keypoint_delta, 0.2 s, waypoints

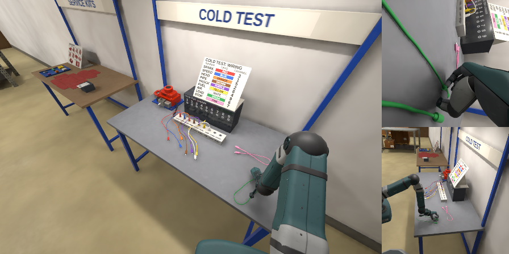R 423 860 468, 57 80 17, -24 -3 97, 2, tips 18 34 106, 18 58 108, 6 43 70. Base. Head 15 43. Camera 864, 0 68 73, 100 0 0

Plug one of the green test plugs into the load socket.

R500479499499498506501499498t500506497i502492495m500500496 B500500500
